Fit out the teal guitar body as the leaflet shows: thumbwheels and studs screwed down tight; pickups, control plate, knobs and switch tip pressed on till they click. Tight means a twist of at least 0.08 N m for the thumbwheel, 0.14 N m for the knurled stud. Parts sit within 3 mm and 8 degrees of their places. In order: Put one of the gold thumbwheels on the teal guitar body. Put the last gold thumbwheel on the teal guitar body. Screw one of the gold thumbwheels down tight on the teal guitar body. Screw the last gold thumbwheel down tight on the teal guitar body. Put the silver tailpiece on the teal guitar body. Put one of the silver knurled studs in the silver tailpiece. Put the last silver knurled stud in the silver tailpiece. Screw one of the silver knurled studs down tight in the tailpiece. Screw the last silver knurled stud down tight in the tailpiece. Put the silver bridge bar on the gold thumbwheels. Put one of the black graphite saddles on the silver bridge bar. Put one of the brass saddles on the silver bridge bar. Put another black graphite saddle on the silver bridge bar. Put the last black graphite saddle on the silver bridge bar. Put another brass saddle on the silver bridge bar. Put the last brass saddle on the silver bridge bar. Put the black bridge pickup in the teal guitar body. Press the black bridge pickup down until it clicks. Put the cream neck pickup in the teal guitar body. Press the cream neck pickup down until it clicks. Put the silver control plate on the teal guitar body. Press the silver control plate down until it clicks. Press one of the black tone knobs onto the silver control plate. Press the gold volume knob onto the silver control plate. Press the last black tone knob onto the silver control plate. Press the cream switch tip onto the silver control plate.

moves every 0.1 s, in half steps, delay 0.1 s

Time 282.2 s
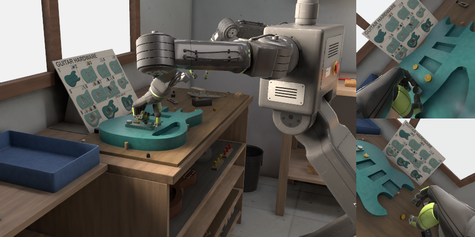C517 R521577658500600499404500528027t515526624i524568625m506568625r490540566l479539560e613537685 L473604577500600500586500449011t517472606i517434608m507456574r490460566l478461559e484532491

L504500499500386500500e476512606
L504498499500382500500
L504498499498382500500e492516610
L506500499496382499500e497514602
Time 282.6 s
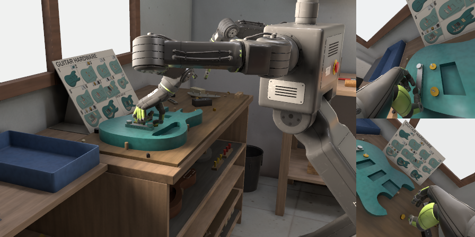C517 R522578658501600499404501528027t515526624i524568625m506568625r490540566l479539560e613537685 L474604576500600502595500531011t517472606i517434608m507456574r490460566l478461559e480535513

Re498500500 L506498499496392499500e504488591
L506498499498416498500e507470570
L504496499498444500500e506472543
L502498498498472500500
